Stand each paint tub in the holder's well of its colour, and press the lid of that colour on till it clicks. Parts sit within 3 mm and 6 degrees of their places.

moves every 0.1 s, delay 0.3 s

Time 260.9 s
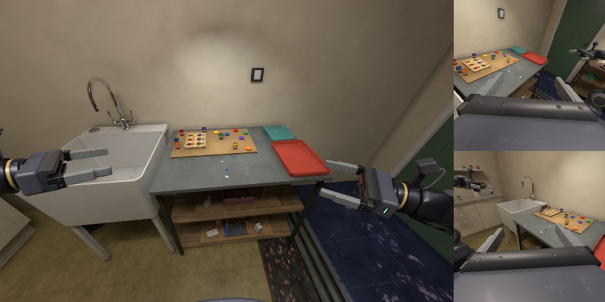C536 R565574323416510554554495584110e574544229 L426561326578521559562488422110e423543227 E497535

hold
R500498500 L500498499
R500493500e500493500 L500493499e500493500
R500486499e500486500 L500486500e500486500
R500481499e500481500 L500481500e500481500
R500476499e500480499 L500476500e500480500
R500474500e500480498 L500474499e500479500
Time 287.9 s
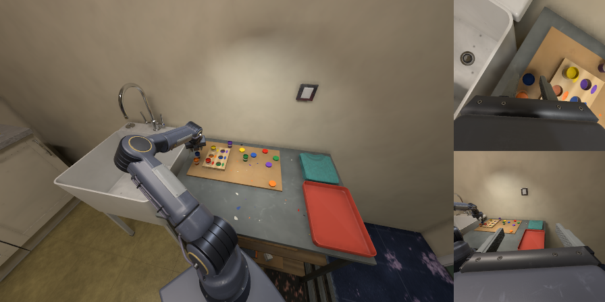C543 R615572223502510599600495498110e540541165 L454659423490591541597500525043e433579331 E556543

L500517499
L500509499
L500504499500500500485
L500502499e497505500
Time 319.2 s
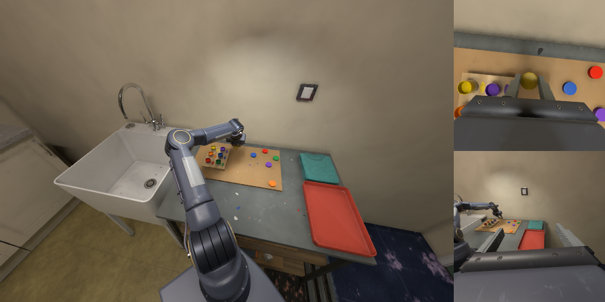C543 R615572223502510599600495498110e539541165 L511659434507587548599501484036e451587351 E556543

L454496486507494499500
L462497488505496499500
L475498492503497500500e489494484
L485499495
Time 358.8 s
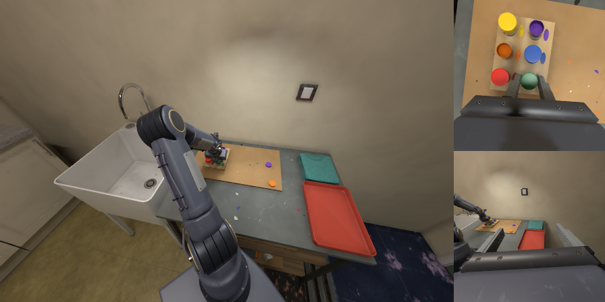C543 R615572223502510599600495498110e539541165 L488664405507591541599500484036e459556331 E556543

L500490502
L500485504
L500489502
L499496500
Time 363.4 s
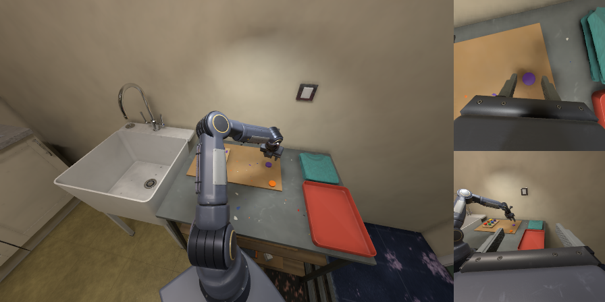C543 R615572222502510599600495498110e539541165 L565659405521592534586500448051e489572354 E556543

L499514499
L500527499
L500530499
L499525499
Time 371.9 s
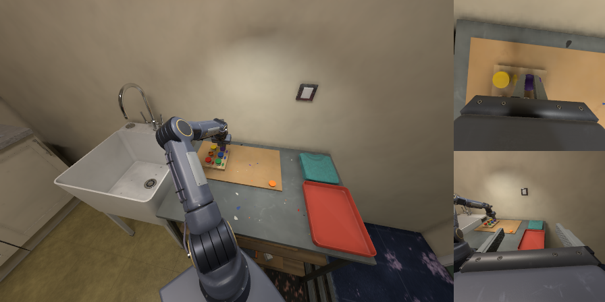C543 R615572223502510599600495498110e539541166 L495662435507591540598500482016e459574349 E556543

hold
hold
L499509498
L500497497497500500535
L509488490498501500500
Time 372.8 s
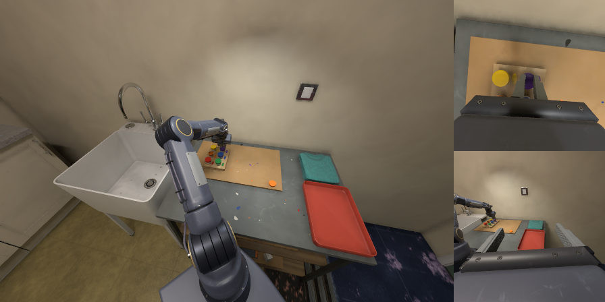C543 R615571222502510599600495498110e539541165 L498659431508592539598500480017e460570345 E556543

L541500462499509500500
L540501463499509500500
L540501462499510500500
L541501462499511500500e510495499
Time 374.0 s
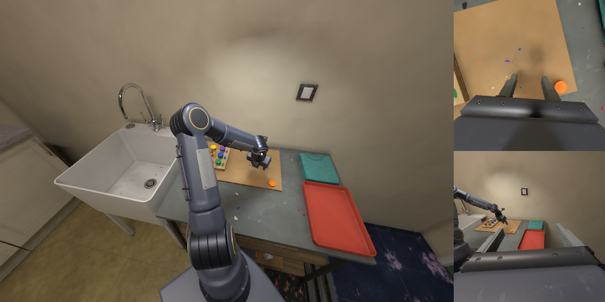C543 R615572223502510599600495498110e539541165 L549658383521593531582501443051e477559342 E556543

L515500485500502499500
L507500492
hold
hold
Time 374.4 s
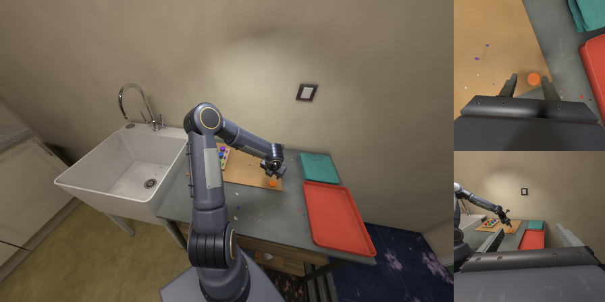C543 R615572223502510599600495498110e539541165 L562659372524593529577500437051e484560344 E556543

hold
L499514500
L498529501
L499531500e508518516
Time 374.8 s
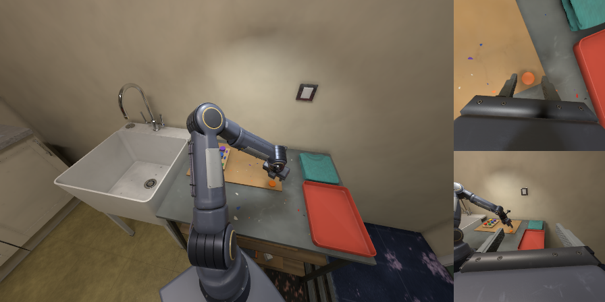C543 R615572223502510599600495498110e539541165 L563659370524593529577500436051e485561345 E556543

L500525500
L499515500
L499506499500500500460
L499501499500500500460
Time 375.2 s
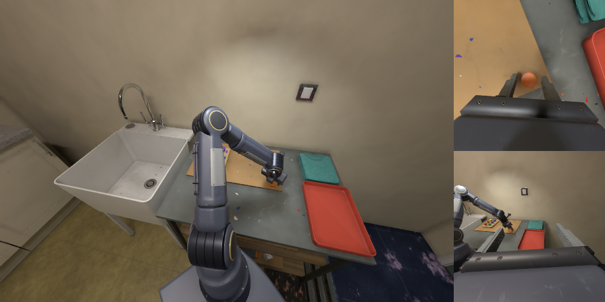C543 R615572223502510599600495498110e539541165 L563671371524593529577500436051e488567350 E556543

L499501500500500500460
L499500500500500500460
L499500500500500500490
L499500500500500500490
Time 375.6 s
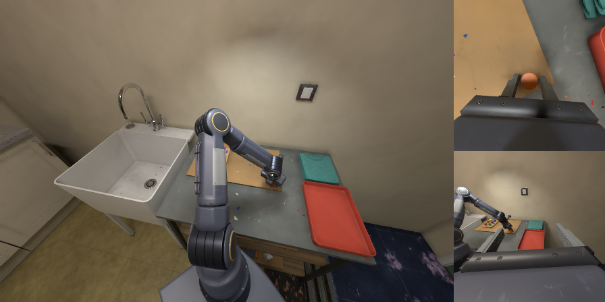C543 R615572223502510599600495498110e539541165 L563673371524593529577500436037e489568351 E556543

L499500500500500500490
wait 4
L498487500
L495473501
L485465505501498500500
L473466511502496500500
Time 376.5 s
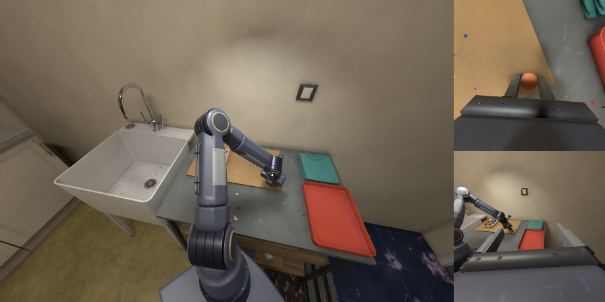C543 R615572222502510599600495498110e539541165 L562672371524593529577500436036e488567350 E556543

L462475517502494499500
L454487520503492498500
L451495522504490498500
L450499522504489499500
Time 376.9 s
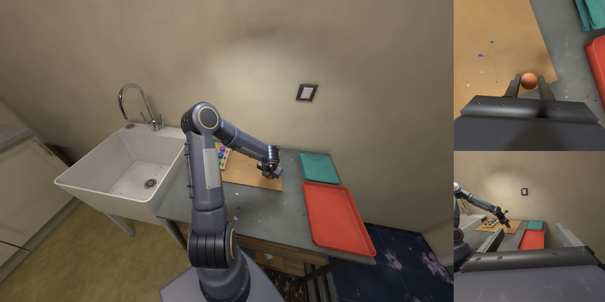C543 R615572223502510599600495498110e539541165 L552658376523592532580501441036e478557340 E556543

L451500523504489499500
L451500523504489499500
L451499522505489499500
L450499522505488498500e491496488
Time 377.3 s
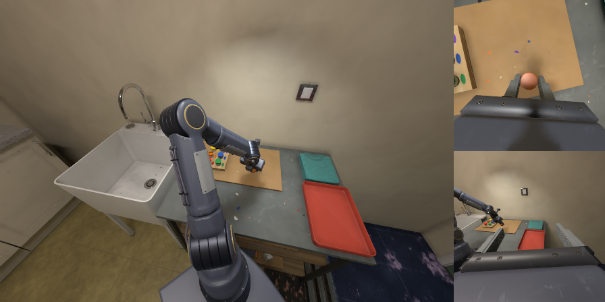C543 R615572223502510599600495498110e539541165 L531657386519589540589501454036e472551331 E556543

L450500522505488498500
L449500523504488499500
L451499522504489499500
L451499521504490498500
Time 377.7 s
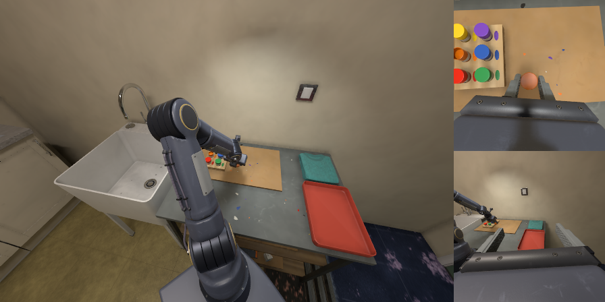C543 R615572223502510599600495498110e539541165 L509657396514586549596502470036e468549326 E556543

L451499521504491498500
L454499520503492499500
L463499516503493500500
L474499512502496500500
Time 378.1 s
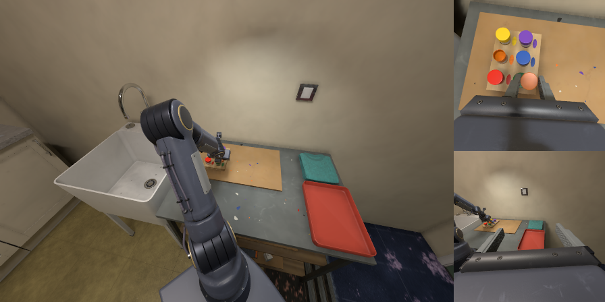C543 R615572223502510599600495498110e539541165 L488657406508583556599500485036e465549325 E556543

L485498507501498500500
L491499503
hold
hold
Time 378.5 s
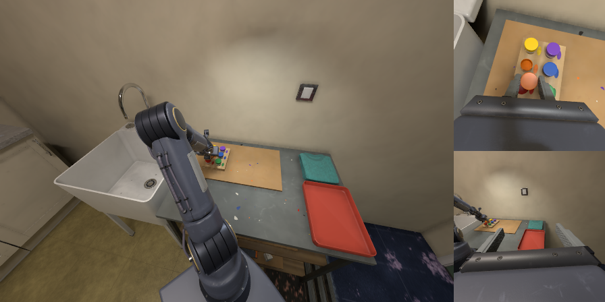C543 R615572223502510599600495498110e539541165 L476657411504581558600500492036e461552326 E556543

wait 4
L501500499
hold
hold
hold
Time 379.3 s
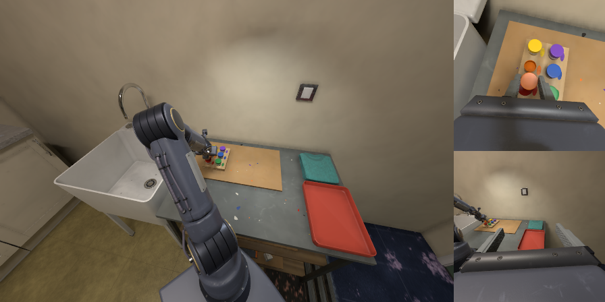C543 R615572223502510599600495498110e539541165 L475657412504581558600500493036e461552326 E556543

L501501509
L501503519
L502507519
L501508514
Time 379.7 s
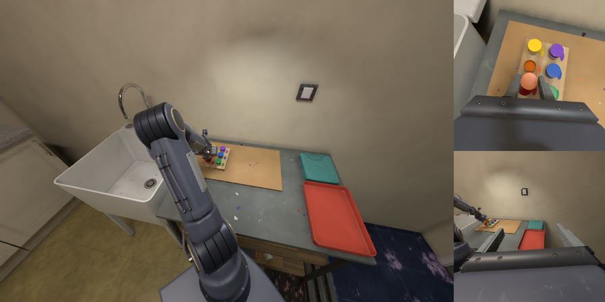C543 R615572223502510599600495498110e539541165 L475657412504581558600500493036e460553327 E556543

L501506511
L500504508
L500501505
L500500503499500500500
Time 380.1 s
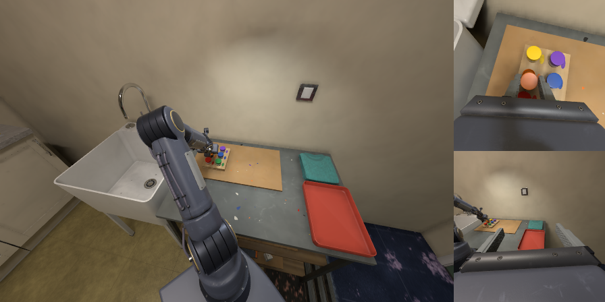C543 R615572222502510599600495498110e539541165 L476661420504581558600500493036e458558333 E556543

L499500502494500500500
L498502501489500501500
L500503500485500501500
L501503500484500501500
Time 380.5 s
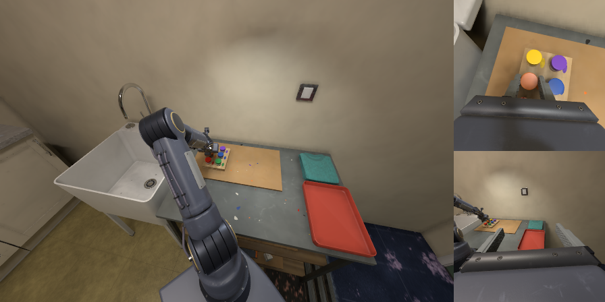C543 R615572223502510599600495498110e539541165 L476662422504582557600500493036e455561334 E556543

L501503499489500500500
L501504498
hold
hold
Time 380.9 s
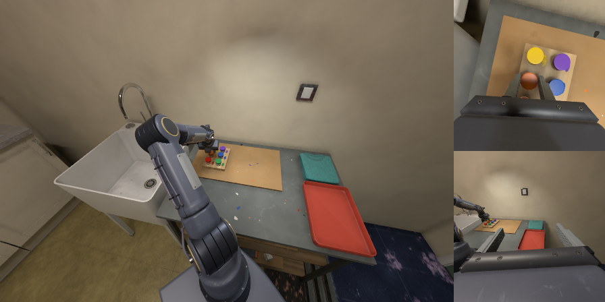C543 R615572222502510599600495498110e539541165 L476663422503592538600500493036e451568338 E556543

hold
L500500499500500500510
L500500499500500500509
hold
hold
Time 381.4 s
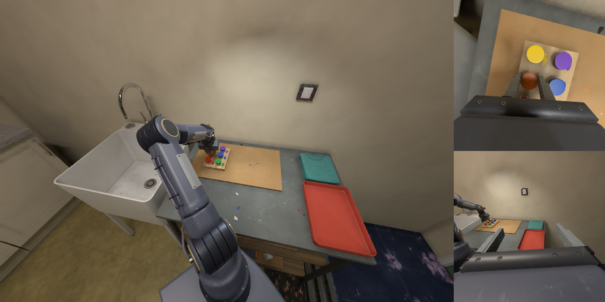C543 R615572223502510599600495498110e539541165 L476664422503593537600500493036e451568338 E556543

L500498500
L500491502
L500485504
L500488503
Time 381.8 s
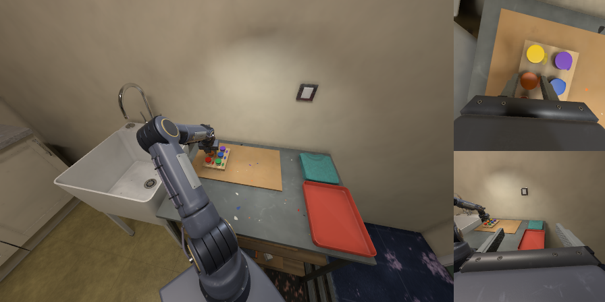C543 R615572223502510599600495498110e539541165 L476664422503593537600500493045e451568338 E556543

L500495500
hold
hold
L500499499500500500470
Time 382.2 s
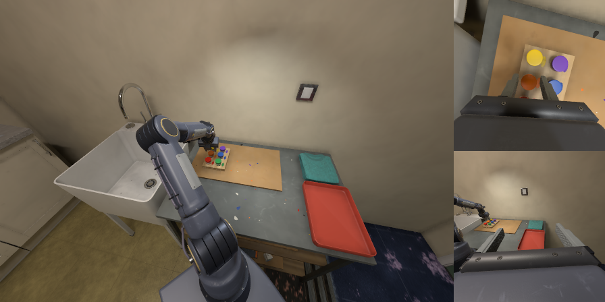C543 R615572223502510599600495498110e539541165 L476660423503593537600500493045e451567338 E556543

hold
hold
hold
hold
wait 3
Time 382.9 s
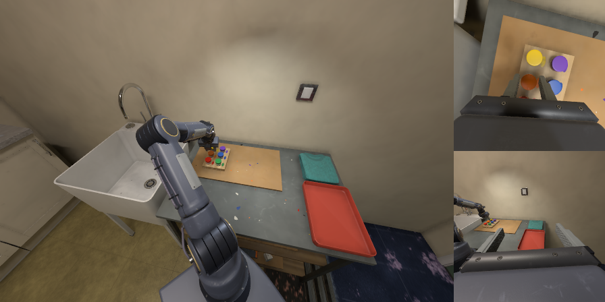C543 R615572223502510599600495498110e539541165 L476660423503593537600500493026e451567337 E556543

L500500499
L500504499
L500509499
L500512499
L500514499
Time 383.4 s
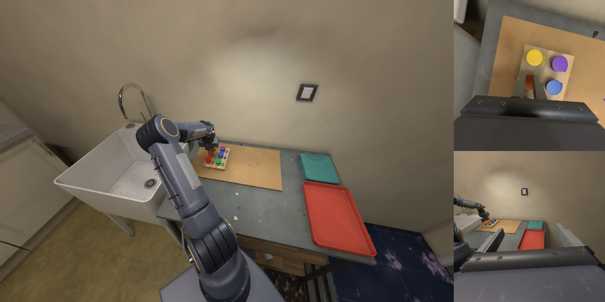C543 R615572223502510599600495498110e539541165 L476660423503593537600500493015e451567338 E556543

L500518498
L500521498
L500521498
hold
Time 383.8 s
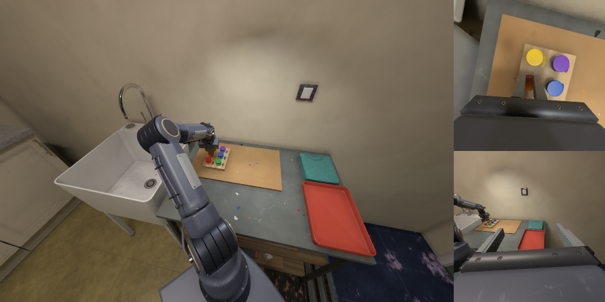C543 R615572223502510599600495498110e539541166 L476662424503592538600500493015e451568340 E556543

hold
L499509498
L500496498497500499540
L500480497498500500540
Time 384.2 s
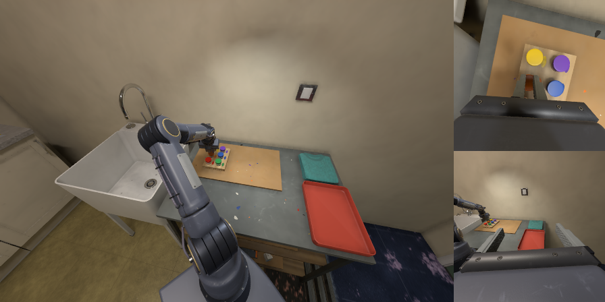C543 R615572223502510599600495498110e539541167 L476662425502592539600501493015e451568340 E556543

L501463494500500500540
L502457482500500500540
L503459471500500500532
L503465462
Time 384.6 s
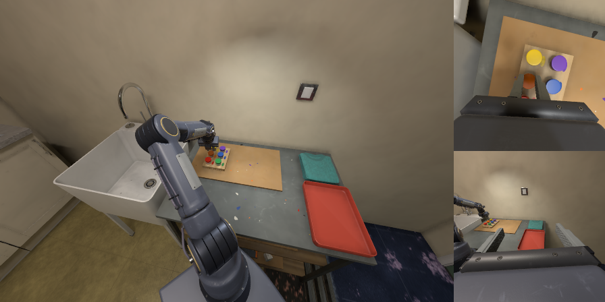C543 R615571222502510599600495498110e539541165 L477654422503593537600500493038e452563334 E556543

L504474459
L504482465
L503487474
L501494487
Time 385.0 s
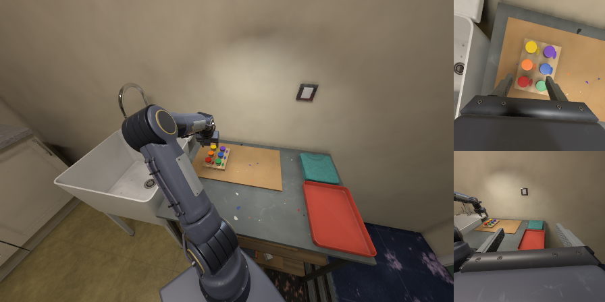C543 R615571223502510599600495498110e539541165 L478639408503593538600500493070e459548319 E556543

Le500498497
hold
hold
L500500499
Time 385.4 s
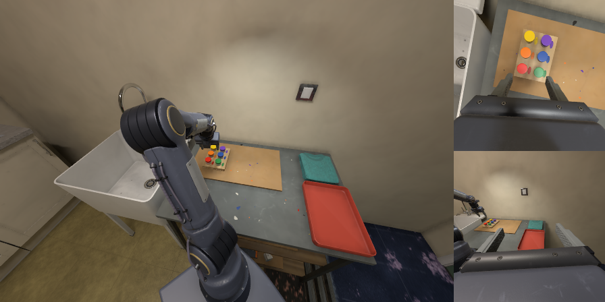C543 R615572223502510599600495498110e539541165 L479636401503593537600500493070e465543312 E556543

hold
hold
hold
hold
